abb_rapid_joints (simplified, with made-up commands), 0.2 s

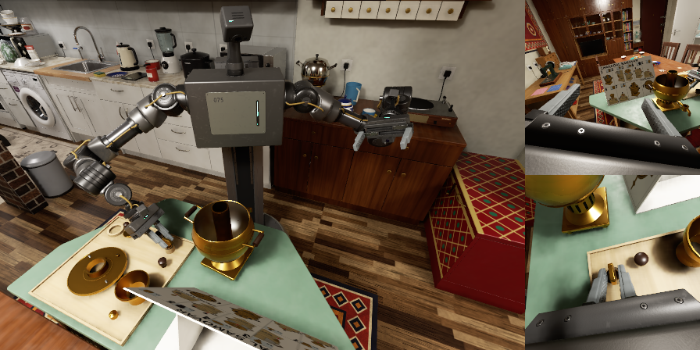R joints 41 55 -40 117 -69 -8 -112, 485 -241 54, 27 58 -77, 91 -42 0, 20. L joints 0 62 51 134 -63 10 -105, 445 398 371, 80 -58 -15, -59 -72 -37, 110. Torso joints 690. Base. Camera 1013 57 713, -80 3 -60, 5 100 -1
T_ROB_R: MoveAbsJ [40.6,54.9,-39.6,116.9,-68.7,-7.9,-111.7], v10, fine, tool0;
T_ROB_R: g_MoveTo 20.0;
T_ROB_L: MoveAbsJ [0.3,61.8,50.7,134.2,-63.5,10.2,-105.3], v10, fine, tool0;
T_ROB_L: g_MoveTo 110.0;
Set_torso [690.4];
Set_base [0.0,0.0,0.0];

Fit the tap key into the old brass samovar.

T_ROB_R: MoveAbsJ [40.6,54.8,-39.7,116.9,-68.7,-8.0,-111.7], v10, fine, tool0;
T_ROB_R: g_MoveTo 0.0;
Set_base [-0.1,0.0,0.0];
